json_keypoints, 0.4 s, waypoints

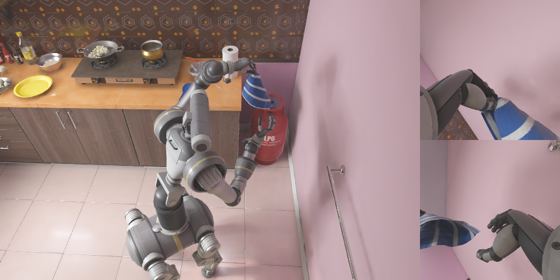R 663 13 256, 38 58 72, 43 -80 42, 49, tips 13 9 104, 18 70 105, 3 70 105, -10 70 102, -22 69 93. L 617 81 530, 72 -19 -67, -65 17 -74, 0, tips 12 -32 105, 18 -40 105, 3 -39 106, -10 -39 102, -23 -40 92. Camera -199 -991 1421, 32 62 -71, 87 -49 -4
{"right": {"points": [617.5, -56.3, 169.0, 647.9, 40.7, 241.3, 677.3, -14.1, 270.1], "thumb": [12.6, 8.9, 104.4], "index": [17.6, 70.0, 105.0], "middle": [3.4, 70.1, 105.3], "ring": [-10.4, 70.4, 102.2], "little": [-22.3, 69.1, 93.2]}, "left": {"points": [531.1, 103.4, 610.4, 610.9, 82.3, 522.8, 623.9, 78.9, 537.7], "thumb": [11.6, -32.0, 104.7], "index": [17.8, -40.4, 104.9], "middle": [3.1, -39.0, 106.0], "ring": [-10.4, -38.6, 102.5], "little": [-23.4, -39.8, 91.9]}}

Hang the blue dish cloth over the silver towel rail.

{"right": {"points": [637.6, -55.9, 211.5, 668.0, 41.1, 283.8, 697.4, -13.7, 312.5], "thumb": [12.7, 8.6, 104.4], "index": [17.6, 70.7, 105.3], "middle": [3.4, 70.3, 105.3], "ring": [-10.4, 70.6, 102.2], "little": [-22.9, 71.6, 91.5]}, "left": {"points": [530.9, 103.5, 610.3, 610.8, 82.4, 522.7, 623.7, 79.0, 537.6], "thumb": [18.9, -70.4, 80.4], "index": [14.9, -19.1, 92.6], "middle": [4.9, -26.7, 98.7], "ring": [-10.4, -39.1, 102.4], "little": [-23.5, -39.8, 91.9]}}
